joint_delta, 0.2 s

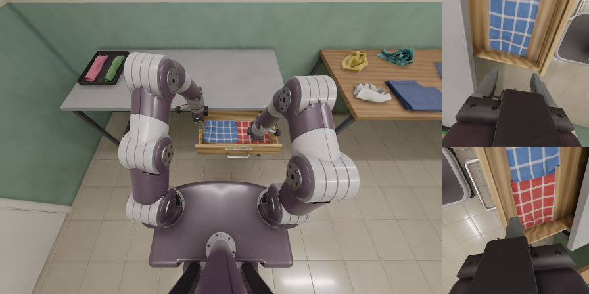R joints -2 10 51 98 -3 3 -84, 435 -175 835, 29 1 -96, 96 -1 29, 0. L joints -11 39 2 104 0 25 -79, 502 103 891, 16 -3 -99, -99 1 -16, 70. Torso joints 668. Base. Head 0 62. Camera 7 0 1525, 47 0 -88, 0 -100 0

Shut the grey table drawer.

R527464536562502438471500 L506443503555500520494512 T502 B500500500
